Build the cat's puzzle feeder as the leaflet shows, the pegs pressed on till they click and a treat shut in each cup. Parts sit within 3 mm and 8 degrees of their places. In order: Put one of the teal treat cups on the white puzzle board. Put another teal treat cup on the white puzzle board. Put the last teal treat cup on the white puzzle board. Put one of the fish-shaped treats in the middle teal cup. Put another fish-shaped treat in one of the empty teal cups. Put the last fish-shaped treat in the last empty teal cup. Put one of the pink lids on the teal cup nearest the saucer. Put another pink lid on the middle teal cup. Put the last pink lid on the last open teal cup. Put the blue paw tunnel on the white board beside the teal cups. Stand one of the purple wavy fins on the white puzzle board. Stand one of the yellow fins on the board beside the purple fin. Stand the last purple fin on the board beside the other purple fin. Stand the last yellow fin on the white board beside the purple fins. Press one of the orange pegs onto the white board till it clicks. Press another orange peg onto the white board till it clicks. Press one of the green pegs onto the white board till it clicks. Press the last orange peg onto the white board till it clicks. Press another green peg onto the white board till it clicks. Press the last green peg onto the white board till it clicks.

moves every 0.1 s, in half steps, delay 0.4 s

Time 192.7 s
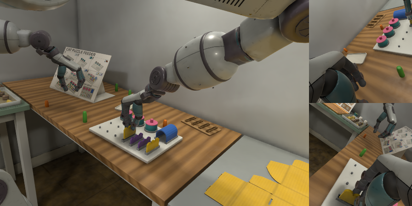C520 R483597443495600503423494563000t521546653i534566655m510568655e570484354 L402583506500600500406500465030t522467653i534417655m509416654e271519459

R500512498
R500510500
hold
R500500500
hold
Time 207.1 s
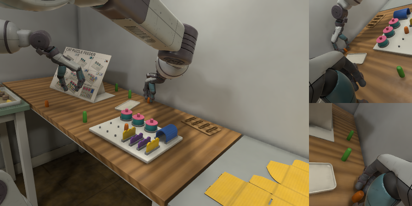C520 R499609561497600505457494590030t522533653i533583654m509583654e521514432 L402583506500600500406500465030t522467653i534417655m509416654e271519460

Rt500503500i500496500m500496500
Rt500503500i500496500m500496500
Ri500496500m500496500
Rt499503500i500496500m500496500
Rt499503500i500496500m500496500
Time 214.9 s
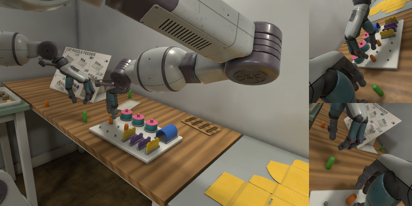C520 R461596472498600507466493594031t521533653i533584655m509584655e560510376 L420592486504600501400504494030t522467653i534417655m509416654e282534460

R587442502494500499500
R585446502494500499500e515430462
R575454504e512440468
R562460503496500499500
R545474500
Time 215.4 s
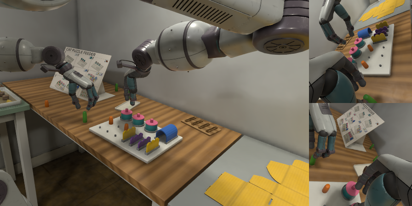C520 R482579473499600503466496594030t521533654i533583655m509583655e568490367 L425595481506600500400506502030t522467653i534417655m509416654e285539460

R532478504
R518490501
hold
hold
hold
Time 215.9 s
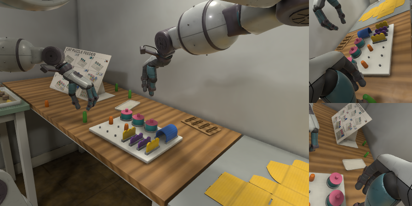C520 R500567473500600500466500594030t521533654i533583655m509583655e570477358 L425595481506600500400506502030t522467653i534417655m509416654e285538460

L502518500
L504536501
L502548500
L502548502
L500542500
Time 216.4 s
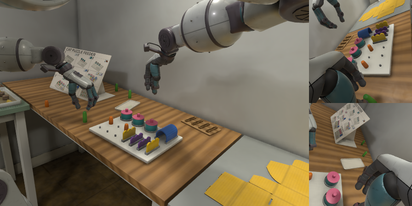C520 R502566473500600500466500594030t521533654i533583655m509583655e571476357 L425596481506600500400506502030t522467653i534417655m509416654e285538460

L500530500
L500516500
hold
hold
hold
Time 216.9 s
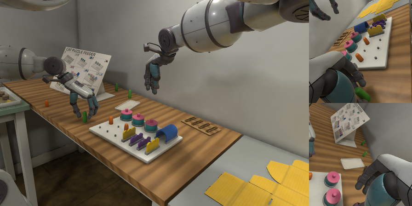C520 R502566473500600500466500594030t521533654i533583655m509583655e571476357 L425607481506600500400506502030t522467653i534417655m509416654e287542457

Lt499496500i500503500m500503500
L500502500t499495500i500505500m500505500
Lt500495500
Lt500495500i500505500m500505500
Lt500495500i500505500m500505500
Lt500495500i500505500m500505500
Lt500495500i500505500m500505500
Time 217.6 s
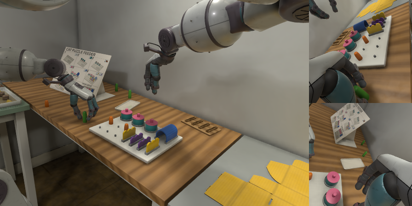C520 R502566473500600500466500594030t521533654i533583655m509583655e571476357 L425609481506600500400506502023t521463653i534421655m509420654e287543457

Lt500500499i500501500m500505500
Lt500495498i499503499m500502499
Lt502483495i498508497m499506497
Lt502477493i498510497m499507496
Lm499508496
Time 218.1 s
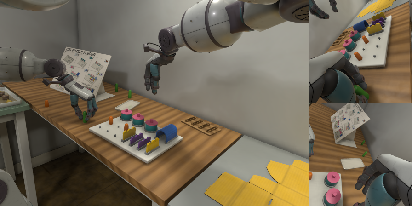C520 R502566473500600500466500594030t521533654i533583655m509583655e571476357 L425609481506600500400506502012t521458654i534426655m509426655e287543457

L500498498i498511496m500509496
L505482495
L512468488
L532460471m499509496
L552464453500502500500
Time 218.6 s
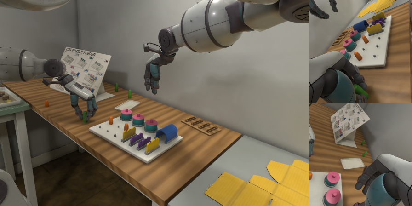C520 R502566473500600500466500594030t521533654i533583655m509583655e571476357 L425609481506600500400506502008t521456653i534427655m509427654e287543457

L566474441
L571484438
L566492443
L554498453500502500500
L537506464
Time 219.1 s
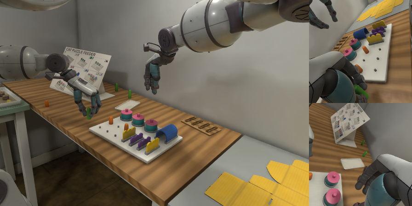C520 R502566473500600500466500594030t521533654i533583655m509583655e571476357 L433601473506600500400506502008t521456653i534427655m509427654e291546457

L525510476
L512506488
hold
hold
hold
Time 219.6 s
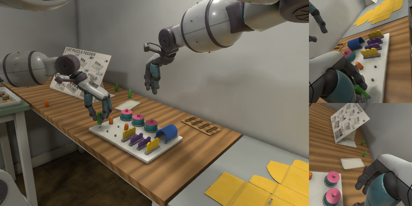C520 R502566473500600500466500594030t521533654i533583655m509583655e571476357 L448600461506600500400506503008t521456653i534427655m509427654e306559454

L498502500
L498506502498500500500
L495508505496500499500
L495510505496500499500
L497512504
L500512500
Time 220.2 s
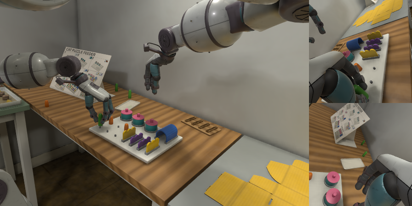C520 R502566473500600500466500594030t521533654i533583655m509583655e571476357 L449601460506600500400506503008t521456653i534427655m509427654e307560454

L500512500t503479493i498511496
R500500500 L500516500t503476491i498513495m499511495
L500518500500500502500t504473490i498514495m499512495
L500520500t504472489m499512494
L500522500i497514495
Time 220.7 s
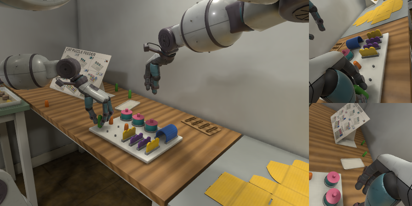C520 R502566473500600500466500594030t521533654i533583655m509583655e571476357 L448603460507600497400507503008t521456653i534427654m509427654e306559454

Lm500511495
hold
L502512502
L502508500
hold
